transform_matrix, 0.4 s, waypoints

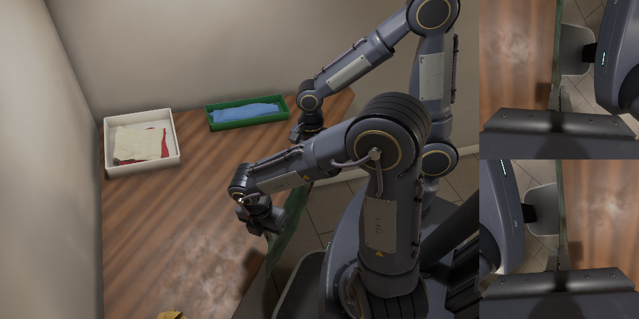R 318 -140 98, -28 13 -95, 96 -2 -29, 2. L 322 133 98, -29 -11 -95, -96 1 29, 2. Base. Camera 225 520 889, 28 -55 -78, -87 -50 4
right matrix: 0.055 0.957 -0.284 0.318 0.992 -0.020 0.126 -0.140 0.115 -0.288 -0.951 0.098; gripper: 0.002
left matrix: 0.027 -0.957 -0.289 0.322 -0.994 0.007 -0.113 0.133 0.111 0.290 -0.951 0.098; gripper: 0.002
base: 0.000 0.000 0.000

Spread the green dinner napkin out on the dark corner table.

right matrix: 0.090 0.908 -0.410 0.374 0.993 -0.051 0.105 -0.140 0.074 -0.416 -0.906 0.061; gripper: 0.003
left matrix: 0.066 -0.908 -0.414 0.377 -0.995 -0.029 -0.095 0.131 0.074 0.419 -0.905 0.061; gripper: 0.003
